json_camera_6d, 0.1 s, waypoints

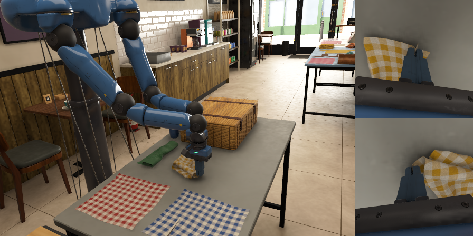R 96 231 1155, 7 94 35, -86 -12 49, 2. L 100 171 1312, 8 94 34, 86 11 -50, 2. Base. Camera 1451, -7 -94 -34
{"right": {"position": [0.096, 0.231, 1.155], "rotation": [-0.501, 0.334, -0.798, -0.862, -0.116, 0.493], "gripper": 0.002}, "left": {"position": [0.100, 0.171, 1.312], "rotation": [0.500, -0.336, 0.798, 0.862, 0.106, -0.496], "gripper": 0.002}, "base": [0.000, 0.000, 0.000]}

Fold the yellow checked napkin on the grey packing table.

{"right": {"position": [0.090, 0.220, 1.140], "rotation": [-0.499, 0.332, -0.801, -0.864, -0.114, 0.490], "gripper": 0.000}, "left": {"position": [0.101, 0.151, 1.307], "rotation": [0.500, -0.331, 0.800, 0.862, 0.104, -0.496], "gripper": 0.005}, "base": [0.000, 0.000, 0.000]}
